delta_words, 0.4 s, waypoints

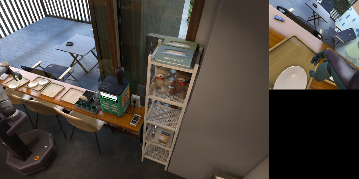R -1453 1400 1670, -7 99 -14, 47 16 87, 22, tips 15 28 124, 24 65 126, 6 65 125, -10 40 66, -22 39 59. Base. Camera 1474, 0 68 73, 100 0 0

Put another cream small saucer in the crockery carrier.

R left 38 down 19 near 21 tipaway 5 cw 4 tipright 2t500501500i501499500m500500500r500500500l500500500 B500500500
